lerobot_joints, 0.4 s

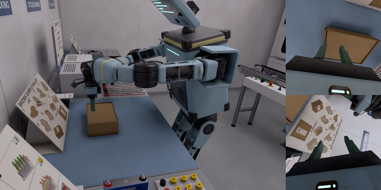R joints 71 50 -77 101 -48 -7 -9, 595 -132 219, 72 69 -8, -35 47 81, 68. L joints 102 12 -96 63 91 -85 51, 571 76 160, -1 1 -100, 0 -100 -1, 41. Torso joints 491. Base. Camera 571 1033 647, -25 -88 -40, -97 24 5
{"right_j1.pos": 71.2, "right_j2.pos": 50.1, "right_j3.pos": -76.6, "right_j4.pos": 101.0, "right_j5.pos": -48.4, "right_j6.pos": -7.2, "right_j7.pos": -9.2, "right_grip.pos": 62, "left_j1.pos": 102.3, "left_j2.pos": 12.1, "left_j3.pos": -95.6, "left_j4.pos": 63.2, "left_j5.pos": 91.2, "left_j6.pos": -84.7, "left_j7.pos": 51.2, "left_grip.pos": 38, "t1.pos": 490.6, "forward.pos": 0.0, "left.pos": 0.0, "turn_left.pos": 0.0}

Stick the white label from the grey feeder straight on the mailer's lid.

{"right_j1.pos": 75.5, "right_j2.pos": 50.3, "right_j3.pos": -84.4, "right_j4.pos": 99.8, "right_j5.pos": -34.0, "right_j6.pos": -20.2, "right_j7.pos": -7.3, "right_grip.pos": 65, "left_j1.pos": 102.3, "left_j2.pos": 12.2, "left_j3.pos": -95.6, "left_j4.pos": 63.2, "left_j5.pos": 91.2, "left_j6.pos": -84.7, "left_j7.pos": 51.2, "left_grip.pos": 38, "t1.pos": 490.6, "forward.pos": -0.1, "left.pos": 0.0, "turn_left.pos": 0.0}
